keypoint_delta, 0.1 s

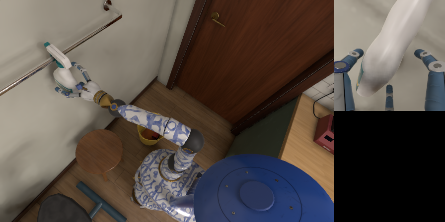R -274 715 492, -83 12 54, 55 4 84, 124, tips 0 -71 147, 60 35 147, -60 35 147. Camera 1810, 18 87 46, 98 -20 0

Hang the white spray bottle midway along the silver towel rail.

R502500498497500497502501505i500500500m500500500
